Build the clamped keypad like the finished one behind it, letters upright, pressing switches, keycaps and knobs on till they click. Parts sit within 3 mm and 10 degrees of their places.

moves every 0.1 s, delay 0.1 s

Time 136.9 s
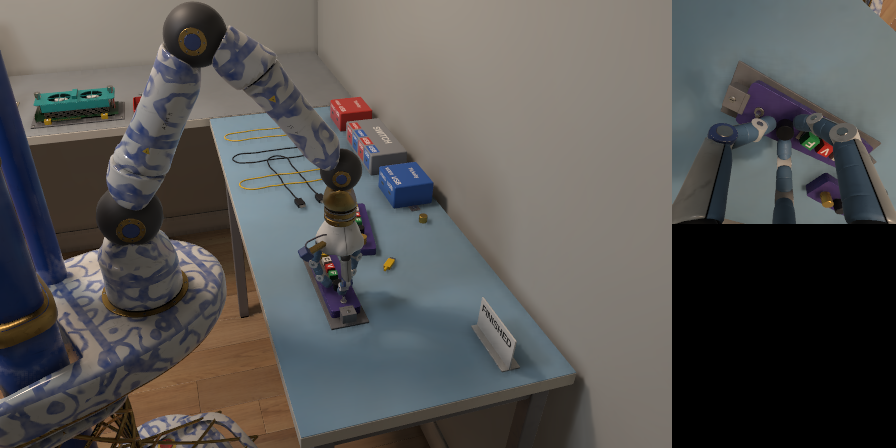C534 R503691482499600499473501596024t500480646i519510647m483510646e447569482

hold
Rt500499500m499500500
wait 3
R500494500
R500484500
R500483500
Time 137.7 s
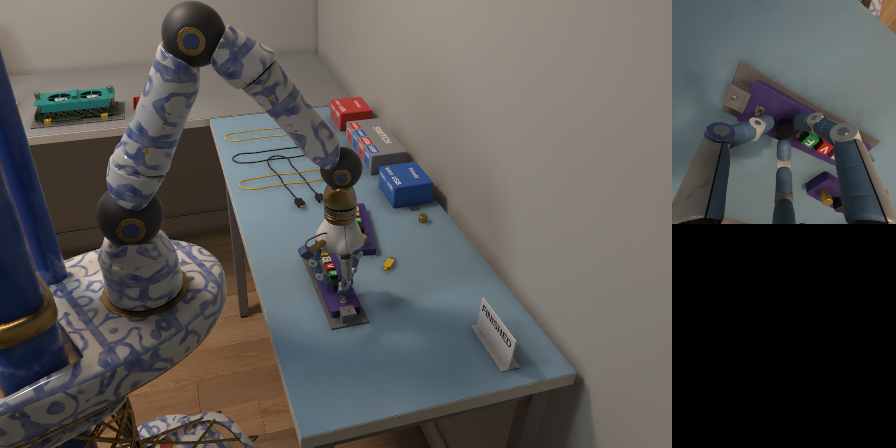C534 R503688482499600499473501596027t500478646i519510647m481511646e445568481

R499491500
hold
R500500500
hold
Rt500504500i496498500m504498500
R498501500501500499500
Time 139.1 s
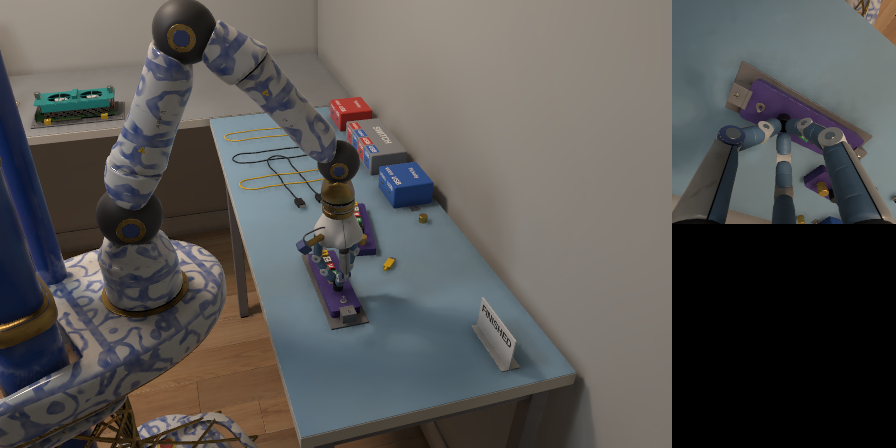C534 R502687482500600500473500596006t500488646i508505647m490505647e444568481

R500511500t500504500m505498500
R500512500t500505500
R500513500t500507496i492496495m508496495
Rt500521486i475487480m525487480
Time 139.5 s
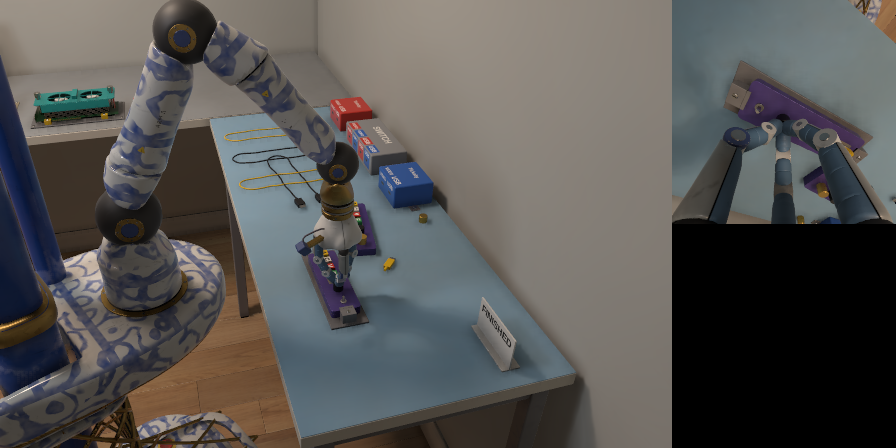C534 R502688482501600500473500596000t500490648i506502647m493503647e444568481

Rt500533474i463480461m537480461
Rt500536470i460478454m539478455
Ri461479455m539479456
R500508502t500531476i464481462m535481463
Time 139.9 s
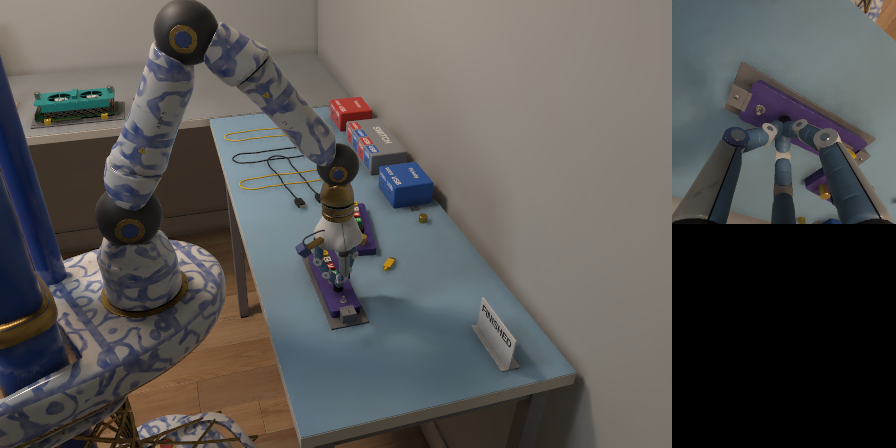C534 R502688481501600500473500596000t500492645i504501644m495501644e445568481

R500503502t500514489i482491484m519491484
R504495509501500496500t500492499i507505499m494505499
R512484521503500488500t500484501i516511502m485511502
R520480534505501481500m485511503
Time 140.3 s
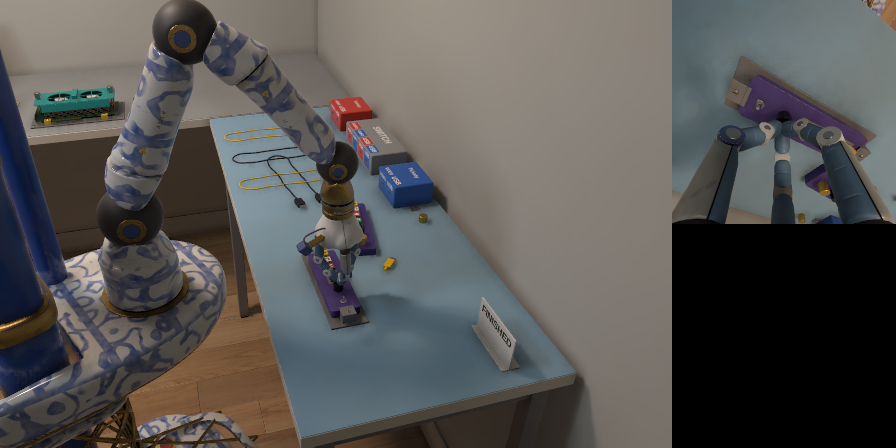C534 R504687484505600500473501596002t500488644i507502643m493502643e443568481

R528485543508502476500i511507503
R533492549510502476500
R534496551510501480500
R535498552510501485500
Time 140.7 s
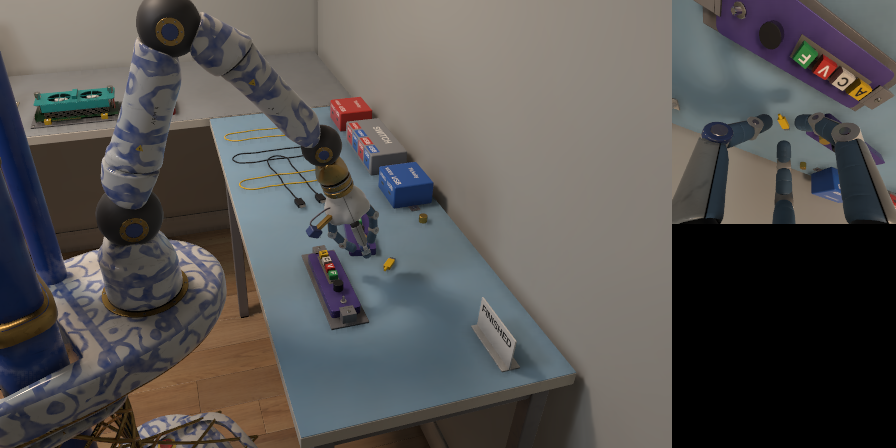C534 R519681505538592512475498597031t500476646i520511646m479512646e439566484

R536499552509500491500
R537499553506501499500
R538500554502501506500
R539501554499501511500
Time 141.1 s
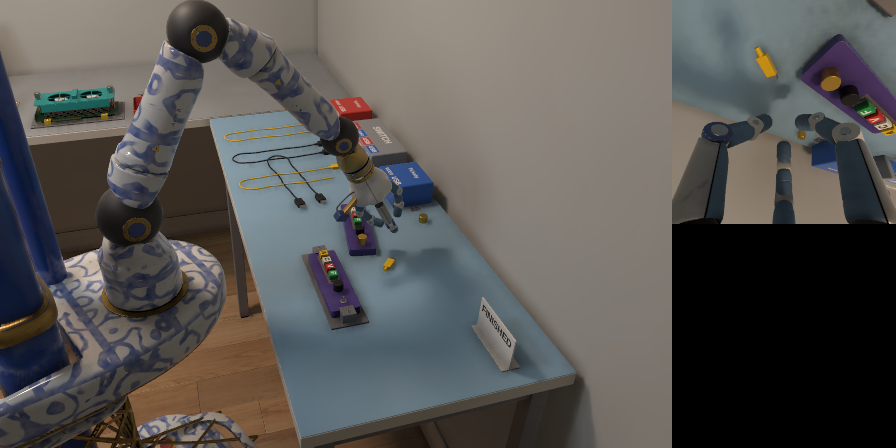C534 R535681527541589518477491597032t500476646i520512646m479512646e450573494

R539502552496501516500
R535504547494501518500e542552540
R529506539493501516500
R523507533493501514500
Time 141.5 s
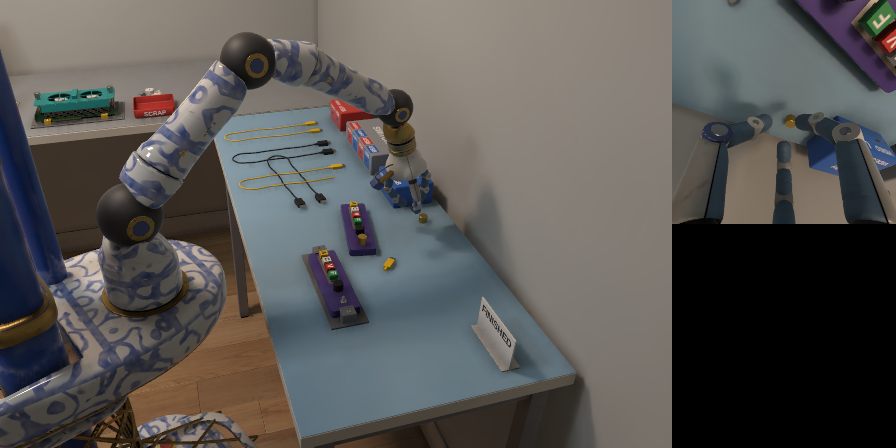C534 R547682545520597511480493598032t500476646i520512646m479512646e463588507

R517511523495501511500
R512516515497500507500
R506512507499500503500
R503507502
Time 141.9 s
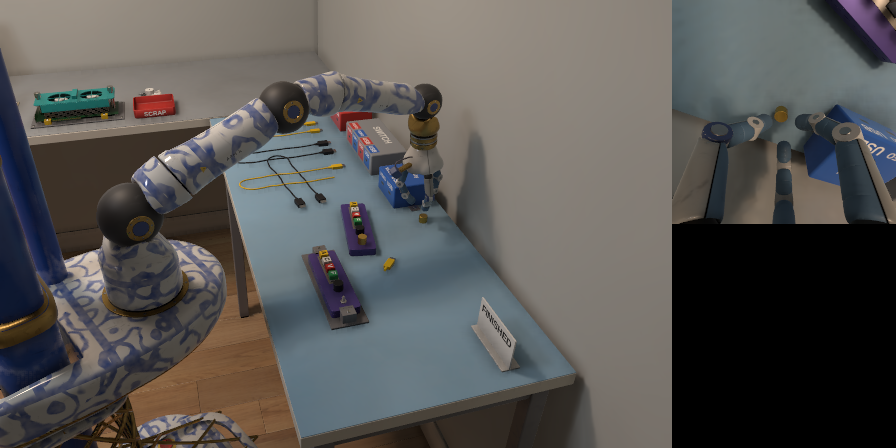C534 R553688554506600503482498598032t500476646i520512646m479512646e477613515

hold
hold
hold
hold
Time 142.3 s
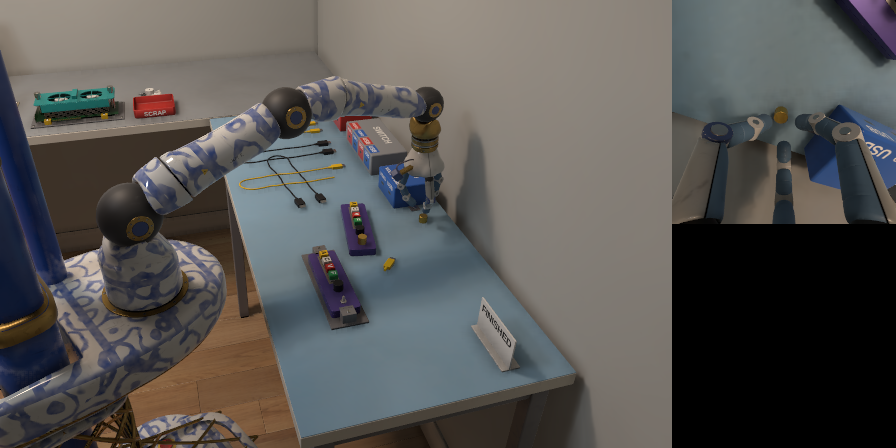C534 R554689554506600503482498598032t500476646i520512646m479512646e478616515

hold
R501505499
R502511498
R502515498
R502516498
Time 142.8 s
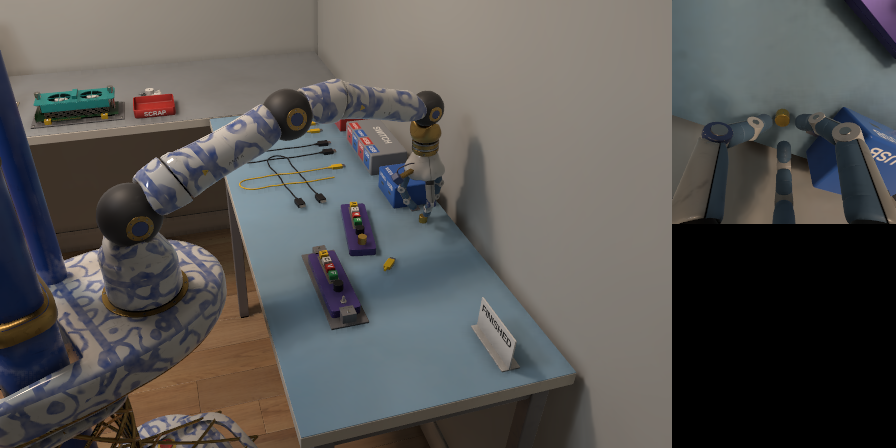C534 R554692553506600503482498598032t500476646i520512646m479512646e478616515

R501515499
R501512499
R500508500
R500504500
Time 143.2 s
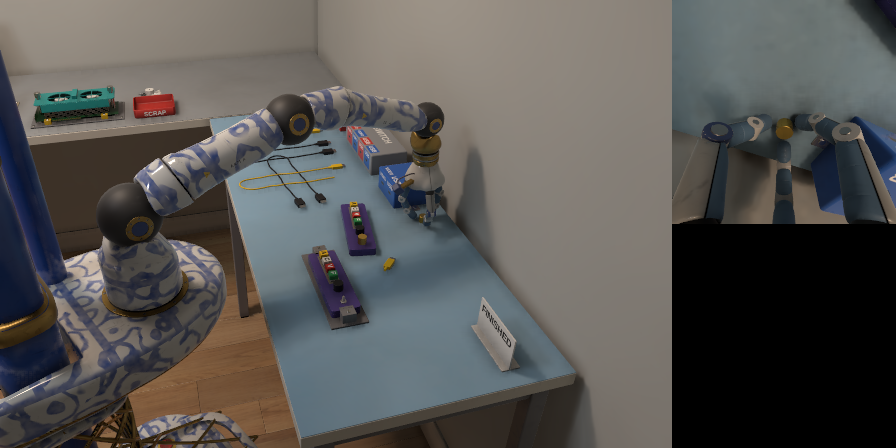C534 R555698553506600503482498598032t500476646i520512646m479512646e479619515

hold
R500501500
hold
Ri501501501
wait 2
R500499500t500504500i497498500m504498500
R499498500
Rt500504500i496498500
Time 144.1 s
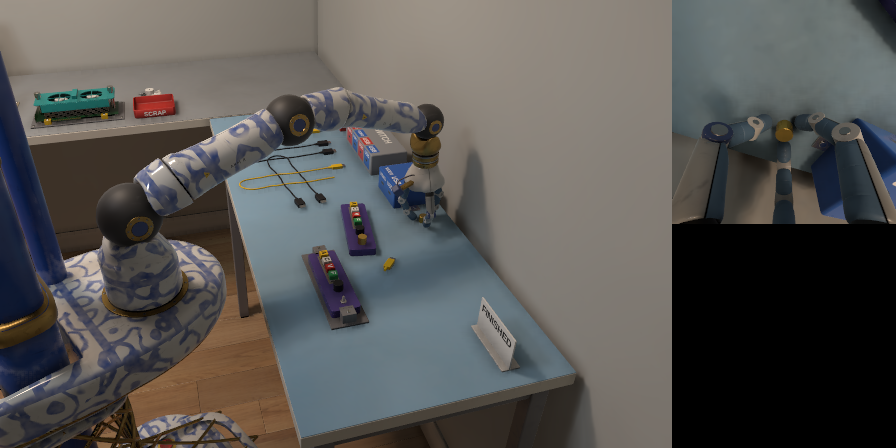C534 R555698553506600504482498598030t500477646i520511646m480512646e479619515

Rt500504500i496498500m504498500
Rt500504500i496498500
Rt500504500i496498500m504498500
Rt500504500i496498500m504498500
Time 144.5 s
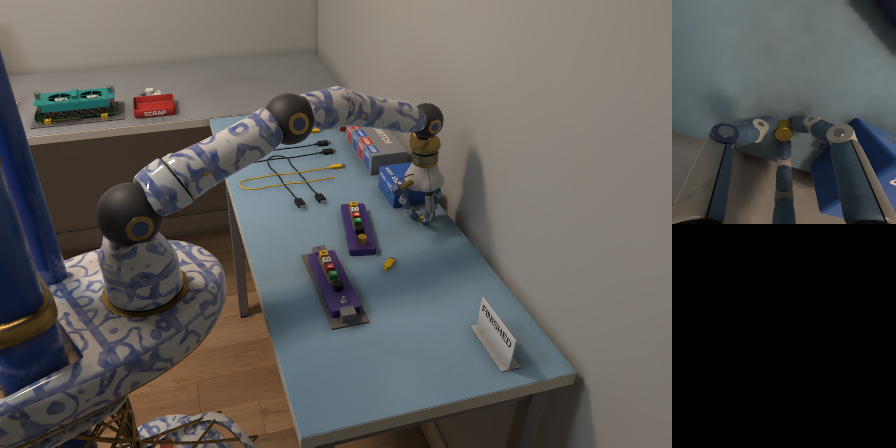C534 R554698553506600504482498598019t500482646i515509646m484509646e479619515

Rt500501499i499499499m501499499
Rt500504498i495497497m505497497
Rt500506497i492495495m508495495
hold
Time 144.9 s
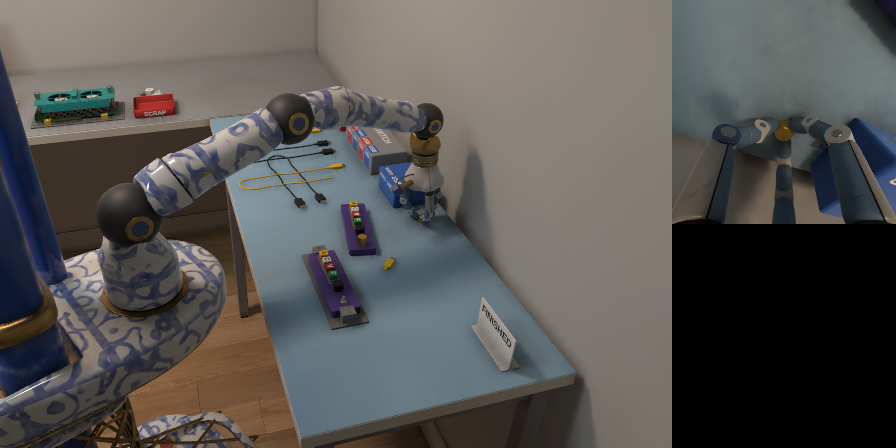C534 R554698553506600504482498598016t500484646i514508646m486508646e479619515

R500499500m507496497
R500497500
R500492499500500499500i493496497
R498481497501500498500
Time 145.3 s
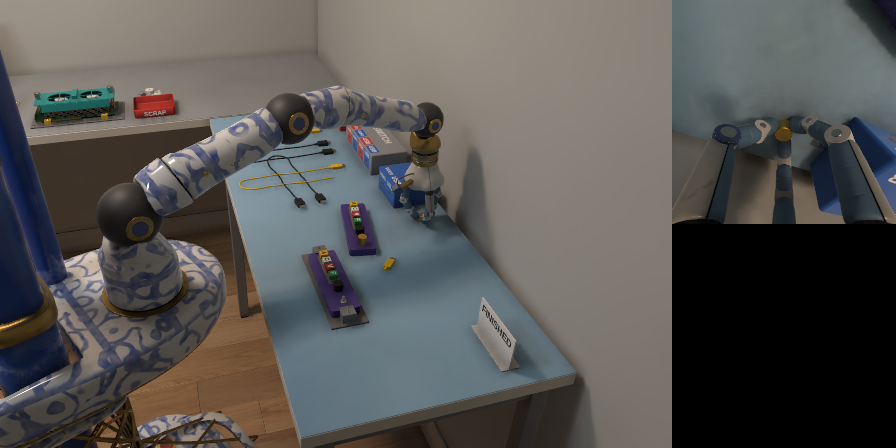C534 R554697553506600504482498598016t500484646i513507646m486508646e479619515

R495472493502500497500
R489472483504499492500
R484479474506499488500
R478483466507499485500
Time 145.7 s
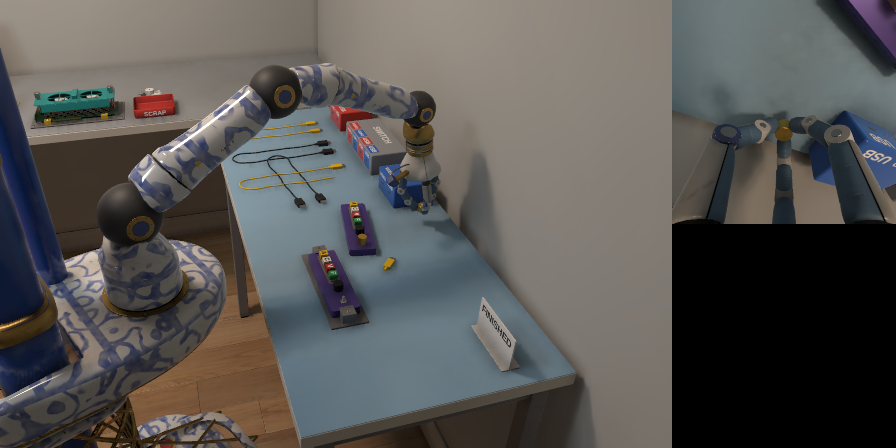C534 R552687548515598508481495598016t500484646i513508646m486508646e473604512

R472488457507499483500
R466492450506499481500
R464495446504499483500
R464498444501499487500
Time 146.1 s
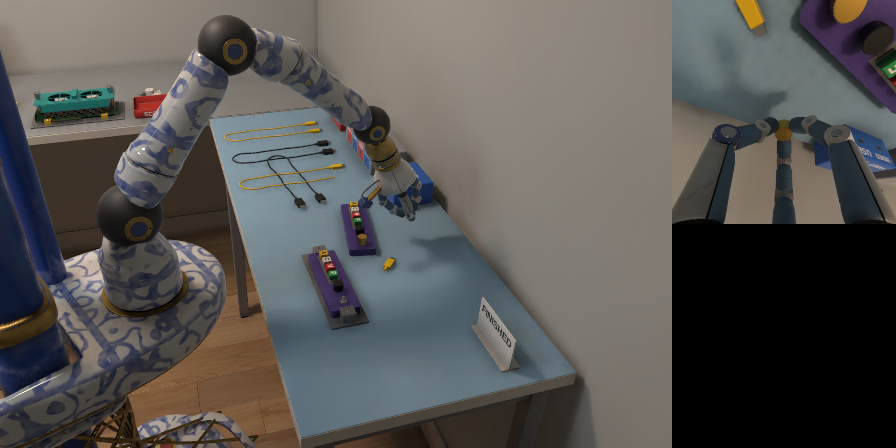C534 R540682530540590518477490597016t500484646i513508646m486508646e456579498

R465499444498499492500
R466500445496500498500
R467501445493500505500
R468501446492499511500
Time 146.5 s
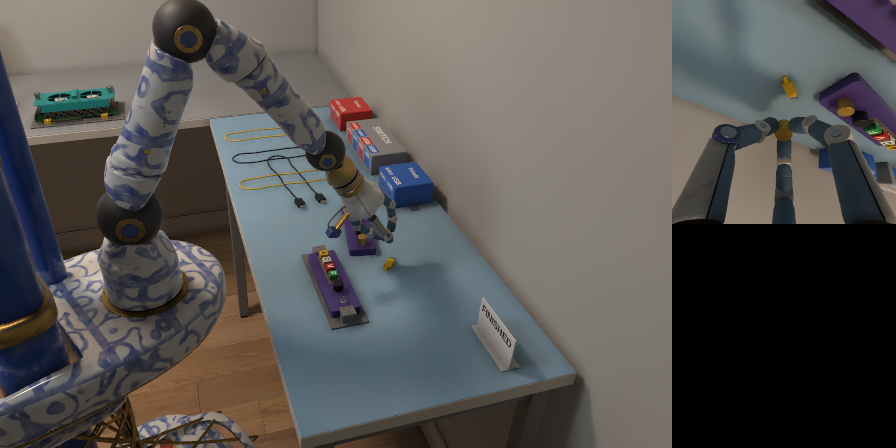C534 R525681506549586516475496597016t500484646i513507646m486508646e443568482

R469502447491499516500
R470503447492499520500
R473505451493499523500e503501496
R477508458495499522500
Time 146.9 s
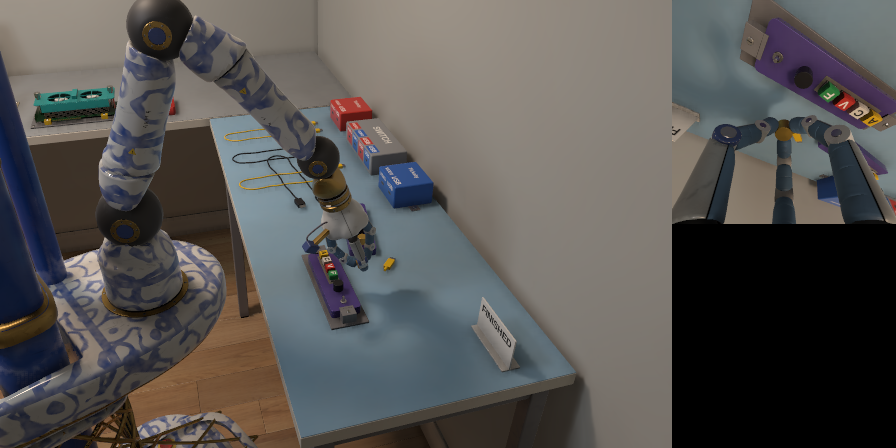C534 R512682484528596508474500596016t500484646i513507646m486508646e436565476

R484511471497499517500
R490513481498499511500
R495511491499500506500
R499507497
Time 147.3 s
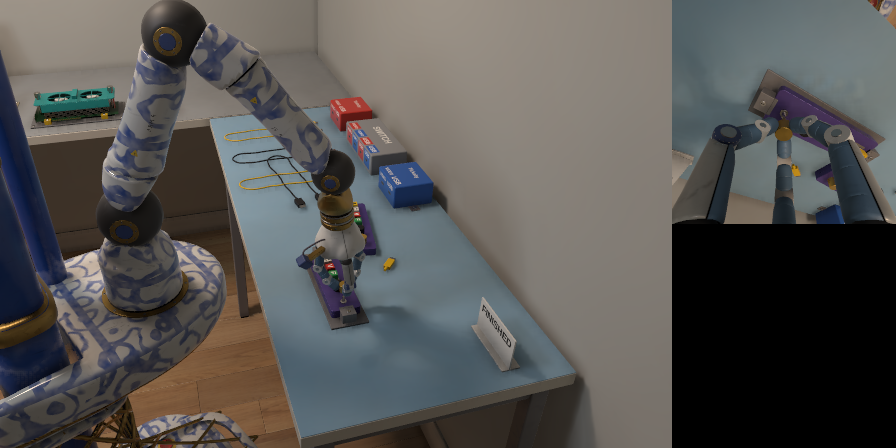C534 R505686473508600505472498596016t500484646i513507646m486508646e441567474

R500503499499500501500
hold
hold
hold
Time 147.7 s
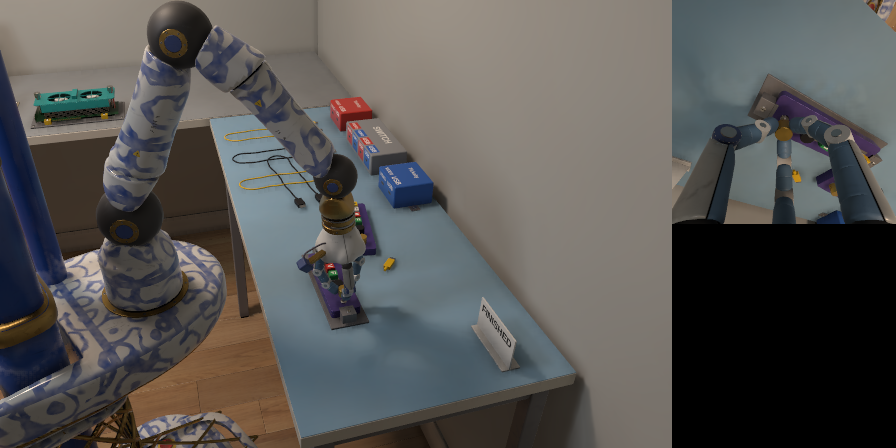C534 R504687473506600504472498596016t500484646i513507646m486508646e443567475

hold
R500501501500500501500
Rt500506497m506495497
R500503501
R499504500
R500505500
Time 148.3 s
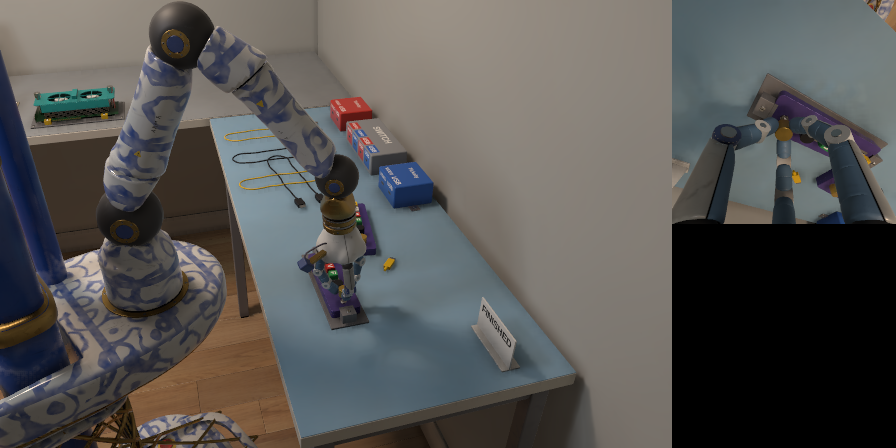C534 R505688473505600504472498596016t500484646i513508646m486508646e444568475

R500505500
R500505500
R500504500
R500502500
